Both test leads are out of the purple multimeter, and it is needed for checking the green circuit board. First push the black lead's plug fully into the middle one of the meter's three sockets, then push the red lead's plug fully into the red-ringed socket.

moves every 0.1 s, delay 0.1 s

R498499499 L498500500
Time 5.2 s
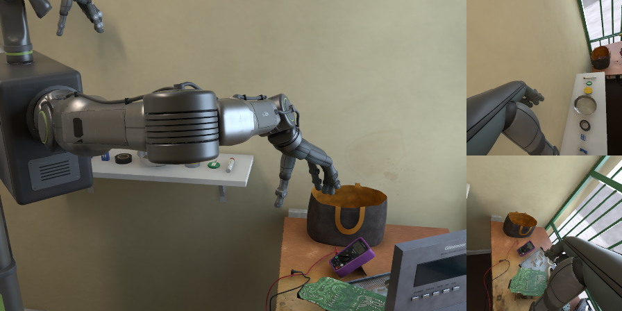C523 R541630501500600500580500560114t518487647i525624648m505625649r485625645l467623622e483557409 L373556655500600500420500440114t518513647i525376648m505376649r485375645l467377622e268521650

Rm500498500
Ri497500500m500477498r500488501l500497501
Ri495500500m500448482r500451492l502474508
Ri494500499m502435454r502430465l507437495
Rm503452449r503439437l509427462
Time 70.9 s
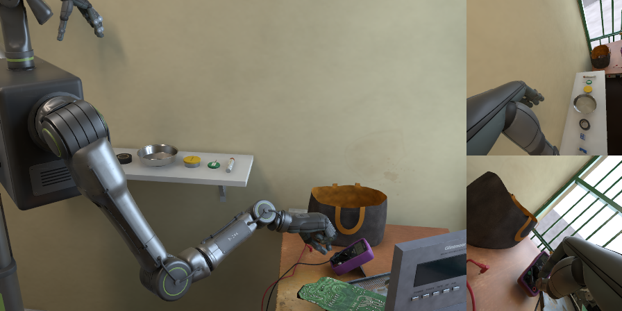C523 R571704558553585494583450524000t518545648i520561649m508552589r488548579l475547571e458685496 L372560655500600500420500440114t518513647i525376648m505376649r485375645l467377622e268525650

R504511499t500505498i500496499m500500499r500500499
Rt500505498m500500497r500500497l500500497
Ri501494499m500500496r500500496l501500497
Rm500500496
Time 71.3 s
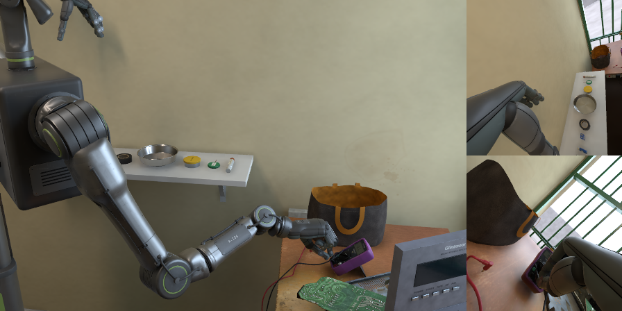C523 R573709558553584493584449521000t518547648i520562650m508552588r488548578l475547570e458685498 L372560655500600500420500440114t518513647i525376648m505376649r485375645l467377622e268525650

Rm500500496r500500497l501501497
Rr500501497l500501498
Ri500497499
Ri500498499r500501500
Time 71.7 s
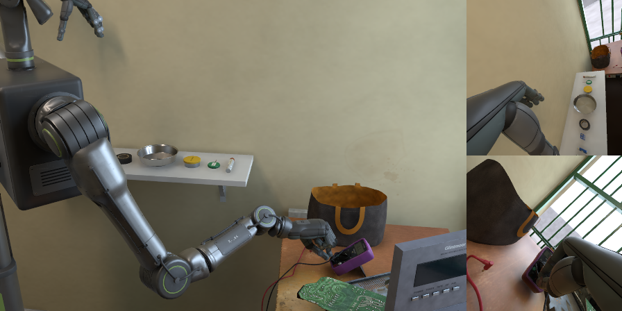C523 R573709558553584493584449521000t517547648i520560649m508552583r489548574l475547567e458685498 L372560655500600500420500440114t518513647i525376648m505376649r485375645l467377622e268525650

R500500498m500500501
Rt500504499i500499500l500500501
Ri500501500m500500502r500499502l500499502
Rt500504499m500500503r500499503l500499502
hold
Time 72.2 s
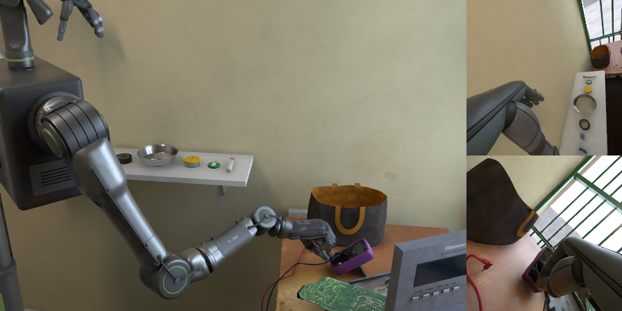C523 R573709557553584493584449521000t517546648i520560649m508552584r489548574l475547567e458685498 L372560655500600500420500440114t518513647i525376648m505376649r485375645l467377622e268525650

Ri500501500l500500501
Rm500500501l501500501
R500499499t500504499i500502501m500500501r499500501
hold
Rt500503499m500500501l500500501
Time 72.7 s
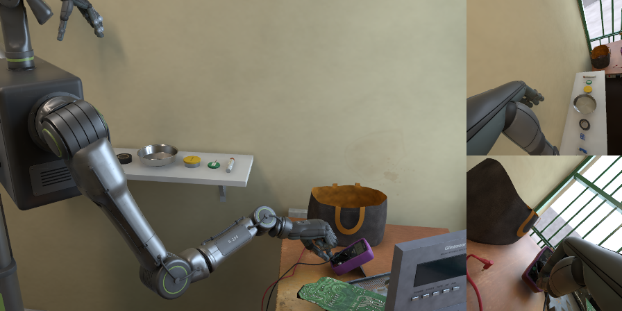C523 R573709557553584493584449521000t517546648i520560649m508552586r488548577l475547569e458685498 L372560655500600500420500440114t518513647i525376648m505376649r485375645l467377622e268525650

Rt501505498i501499499m500500499r500500499l500501500
Ri501497499m500500498r500500498l500500499
R502500499m500500497r500501497l500501497
R504501499t500504499i499501500l500500498
